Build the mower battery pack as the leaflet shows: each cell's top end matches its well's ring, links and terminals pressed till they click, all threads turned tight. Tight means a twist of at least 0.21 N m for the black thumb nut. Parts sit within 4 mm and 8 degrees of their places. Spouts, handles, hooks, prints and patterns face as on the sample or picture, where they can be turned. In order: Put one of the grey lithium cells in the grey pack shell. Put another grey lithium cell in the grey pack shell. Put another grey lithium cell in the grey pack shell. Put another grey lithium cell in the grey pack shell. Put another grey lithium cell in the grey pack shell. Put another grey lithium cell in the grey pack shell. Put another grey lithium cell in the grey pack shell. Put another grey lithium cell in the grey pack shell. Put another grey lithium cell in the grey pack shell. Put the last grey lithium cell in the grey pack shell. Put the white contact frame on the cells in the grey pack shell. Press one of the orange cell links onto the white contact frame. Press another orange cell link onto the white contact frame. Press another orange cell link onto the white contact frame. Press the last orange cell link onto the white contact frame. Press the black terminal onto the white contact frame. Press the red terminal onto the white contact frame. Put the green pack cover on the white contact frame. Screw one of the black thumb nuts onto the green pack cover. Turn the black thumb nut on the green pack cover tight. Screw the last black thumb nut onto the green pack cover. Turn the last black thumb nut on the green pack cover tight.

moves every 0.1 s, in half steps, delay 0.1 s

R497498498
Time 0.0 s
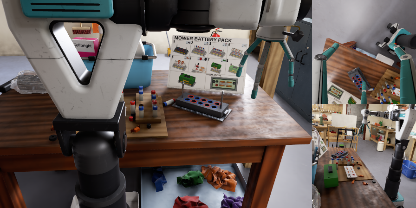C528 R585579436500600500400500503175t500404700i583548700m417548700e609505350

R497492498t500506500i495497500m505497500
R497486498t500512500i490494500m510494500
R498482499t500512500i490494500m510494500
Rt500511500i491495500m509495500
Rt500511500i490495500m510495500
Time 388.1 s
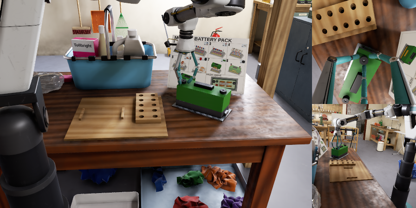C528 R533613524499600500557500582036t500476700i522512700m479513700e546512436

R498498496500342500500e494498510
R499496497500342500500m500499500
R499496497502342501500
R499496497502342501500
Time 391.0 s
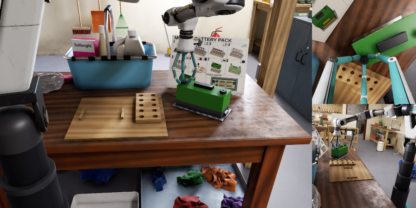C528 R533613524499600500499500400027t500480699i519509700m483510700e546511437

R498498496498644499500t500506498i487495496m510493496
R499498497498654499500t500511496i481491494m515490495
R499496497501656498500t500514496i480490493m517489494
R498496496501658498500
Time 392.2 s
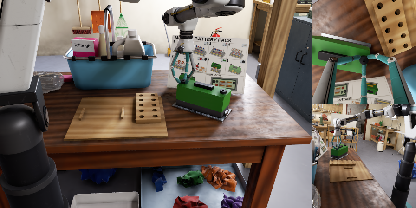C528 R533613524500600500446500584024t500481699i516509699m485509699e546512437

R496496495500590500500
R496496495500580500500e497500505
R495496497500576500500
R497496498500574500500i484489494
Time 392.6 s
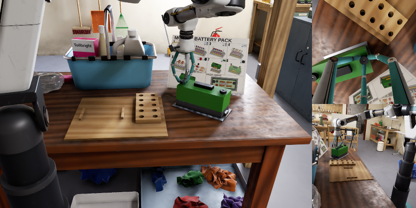C528 R533613524500600500495500600024t500481699i516509699m484509699e546512436

R497496498500574500500
R495496497500576500500
R495496497500576500500
R495496497500576500500
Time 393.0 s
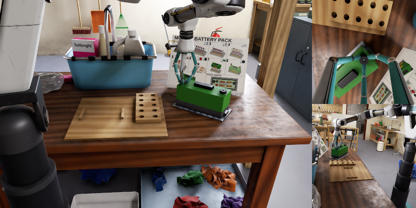C528 R533614524500600500536500593024t500481699i517508699m485509699e546512437

R495496497500574500500
R495496497500574500500
R495496497500574500500
R497496498500576500500
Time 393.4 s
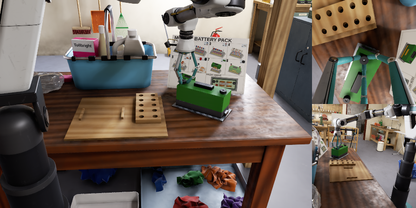C528 R533614524500600500570500571024t500482699i517508699m485509699e546512436

R497496498500576500500
R496496500500576500500e495500504
R496496500500574500500
R496496500500574500500
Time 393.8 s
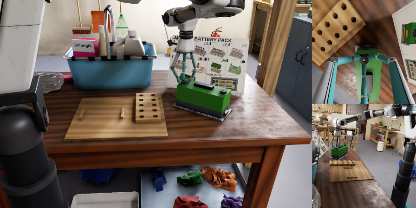C528 R533614524500600500593500536024t500482699i517508699m485509699e546512436

R497496498502574501500i482490493m516488493
R497496498502576501500
R497496498502576501500
R496496500500576500500
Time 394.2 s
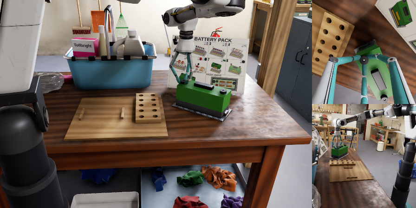C528 R533614524500600500600500495024t500482699i517508699m485509699e546512436

R496496500500576500500
R497496501500576500500i480493493m514486494
R497496501500576500500
R497496501500572500500i479495493m512484494
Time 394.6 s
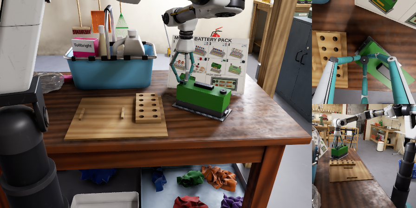C528 R533614524500600500589500455024t500482699i519507699m487511699e546513436

R499496497500498500500
Ri478496493m511481494
Ri479498494m512480493
hold
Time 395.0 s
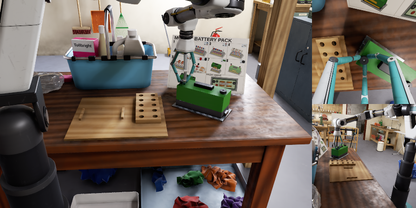C528 R533614524500600500586500449024t500482699i517507699m486511699e546513436

hold
R498498496500496500500t500512496i482495494m513486494
R498496496500490500500t500505499i492498498m505493498
R498496496500470500500t500499500i501500500m499500500
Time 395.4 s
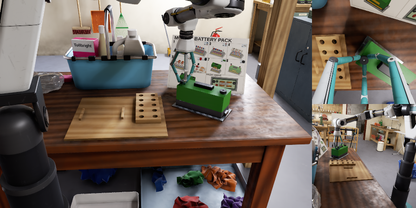C528 R533614524500600499588500453024t500481699i517507699m485510699e546513436

R498496496500444500500t500499500i501501500m499500500
R498496496502408501500t500498500i501501500m499501500
R498496496502378501500t500498500i501501500m498501500
R498496496502356501500t500497500i502500500m498502500
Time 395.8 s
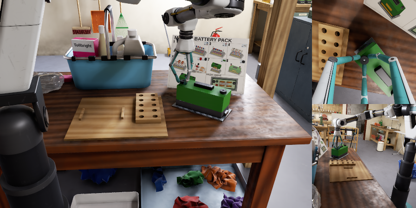C528 R533614524500600499599500485029t500479699i520510700m483511700e546513436

R498496496502352501500t500499500e497500505
R499496497500374500500i502501500m498501500
R498496499500404500500t500499500i501502500m498500500
R498496499500432500500i500502500m498500500
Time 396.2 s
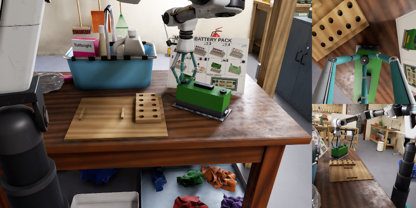C528 R532613524500600500582501557033t500478699i522510700m481513700e546513436

R499496497500450500500
R499496497500470500500
hold
Rt500499501m499499500
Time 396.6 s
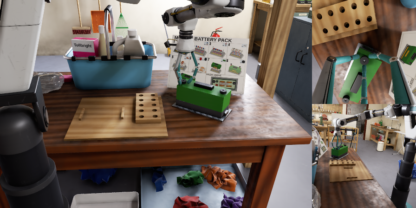C528 R533613524500600499564501577035t500476699i521512700m480513700e546513436

Ri500501500
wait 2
Rt500506500i495497500m505498500
hold
Rt500506500i495497500m505497500
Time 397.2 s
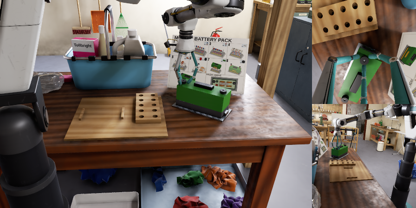C528 R533613524500600499563501577030t500479700i519511700m481511700e546513437

Rt500506500i499500500m501499500
Rt500502499i497499499m503498499
Rt500507497i490494496m510495496
Rt500511496i484490494m517491494
Rt500514495i481489493m519489493
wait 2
R499494497500510500500m519490493
R499494497500522500500
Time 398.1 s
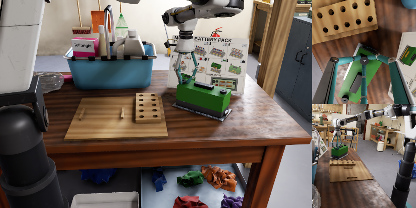C528 R532614524500600499563501577024t500483699i516510699m483509699e546513437

R499496497500540500500
R498496496501554498500
R498496496501562498500
R497494498501564498500i480493494m515487494
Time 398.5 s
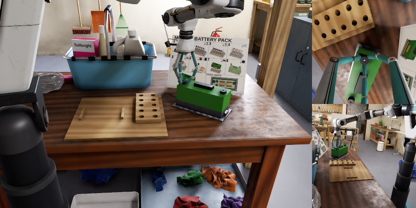C528 R533614524500600499576501565024t500483699i518508699m485511699e546513436

R498494499500556500500i478495493m513485494
R498496499500544500500i477498493m512483494
Ri476499493m510481494
R500496496500514500500i478501494m511479493
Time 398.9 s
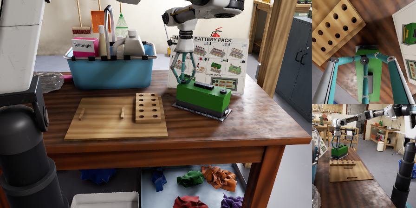C528 R532613524500600499592501538023t500483699i518504699m487514699e546513436

Ri478503494m511478493
Rm510476493
Ri477505494
hold
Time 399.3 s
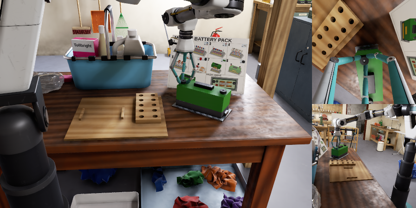C528 R532614524500600499594501533023t500483699i517504699m486514699e546513436

R499496495500506500500t500516495i473504492m513473491
R499496495500518500500m513472490
R499496495500530500500m514472490e498496503
R500496493500542500500i473503492
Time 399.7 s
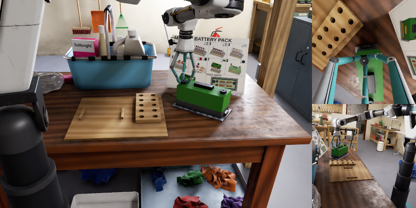C528 R532613524499600500595501530023t500483699i516505699m486514699e546513436

R500496493500544500500
R500496493500538500500
R498496496500498500500
hold
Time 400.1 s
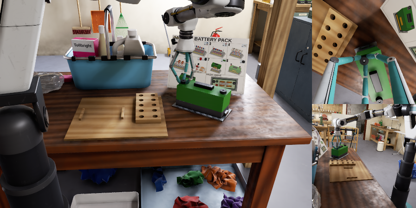C528 R532613524499600500600501510023t500483699i516505699m486515699e546512436

hold
hold
hold
R499496495500510500500
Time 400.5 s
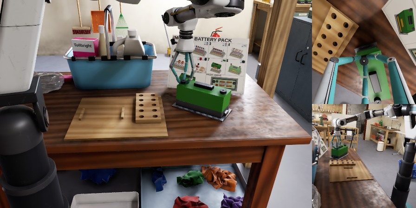C528 R532613525499600500599501516023t500483699i515506699m485514700e546513437

R499496495500520500500
R499496495500526500500
R499496495500526500500
R499496495500524500500
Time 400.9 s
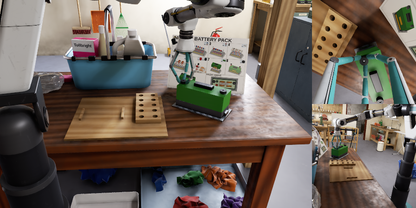C528 R532613525499600500600501509023t500483699i515506699m485515699e546513437

R498496496500498500500
hold
hold
hold
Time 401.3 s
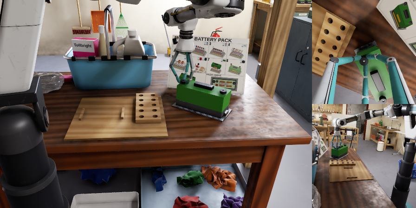C528 R532613525499600500600501504023t500483699i515505699m485515699e546513437

hold
Rt501513496i482498494m515480492
Rt500505499i492501498m505491498
Rt500499500i500501500m499500500
Rt500499500i501501500m498500500
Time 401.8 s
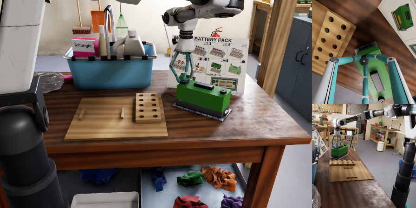C528 R532613525499600500600501507023t500483699i516505699m485516700e546513437

Rt500498500i501502500m498500500
Rt500498500i501502500m497500500
Rt500495500i504504500m495501500
Rt500491500i508508500m492501500
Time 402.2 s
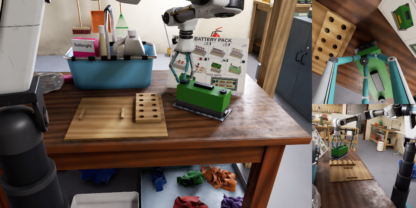C528 R532613525499600500600501506029t500481699i518507699m483517700e546513437

Ri506506500m494499500
Rm497498500
R499494497m499498499
R499482497t500499500i500501500
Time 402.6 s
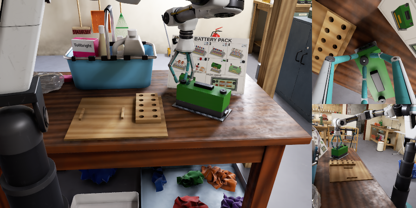C528 R532613525499600500600501506044t500472699i525513699m475516700e546513437

R498468496m500499500
R493448491
R487432483
R477418468
